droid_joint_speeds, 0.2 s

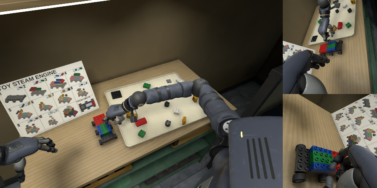R joints 65 60 -71 107 60 -47 24, 581 -216 62, 14 8 -99, 87 47 16, 5, tips 18 34 106, 17 66 113, 6 43 74, -10 40 66, -21 39 60. L joints 87 23 -53 56 101 -100 -57, 615 131 254, 0 0 -100, 8 100 0, 96, tips 15 12 123, 21 -106 124, 4 -106 125, -13 -107 122, -28 -104 102. Torso joints 636. Base. Camera 216 192 818, 32 -63 -71, -89 -46 2

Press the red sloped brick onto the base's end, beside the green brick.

[-0.17, 0.29, 0.16, 0.66, -1.00, -0.84, 1.72, 0.98, 0.000, 0.000, 0.000, 0.008, -0.019, -0.018, 0.000, 0.000, 0.000, 0.000, 0.000, 0.000, 0.000, 0.000, 0.000, 0.00, -0.01, 0.00, -0.05, 0.00, 0.00, -0.03, 0.00, 0.000, 0.000, 0.000, 0.000, 0.000, 0.000, 0.000, 0.000, 0.000, 0.000, 0.000, 0.000, 0.000, 0.000, 0.000, 0.000, 0.000, 0.000, 0.00]
